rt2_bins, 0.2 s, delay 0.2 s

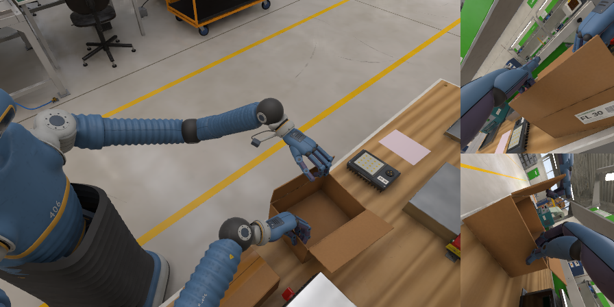R 876 -23 90, 52 -3 -85, 66 65 38, 2, tips 14 33 144, 23 50 142, 6 51 142, -11 53 138. L 916 172 156, 34 -28 -90, -70 56 -44, 0, tips 73 -110 90, 22 -80 120, 5 -84 128, -13 -78 121. Camera 752 -409 922, -9 64 -76, 99 10 -4

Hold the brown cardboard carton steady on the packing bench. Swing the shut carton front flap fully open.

0 128 129 128 128 128 128 255 128 128 128 128 128 128 128 128 128 128 128 128 117 145 120 127 126 128 255 128 128 128 128 128 128 128 128 128 128 128 128
